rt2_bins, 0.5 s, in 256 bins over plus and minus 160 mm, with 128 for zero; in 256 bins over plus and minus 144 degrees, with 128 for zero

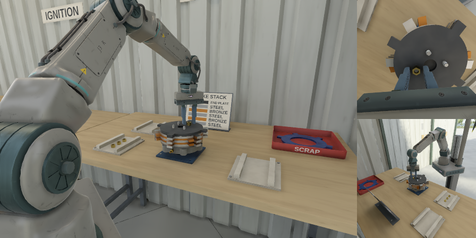R 585 323 136, 0 0 -100, -93 37 0, 30. Base. Camera 90 -324 370, 55 79 -27, 82 -57 -2

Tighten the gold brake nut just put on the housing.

0 128 128 128 128 128 183 185 128 128 128
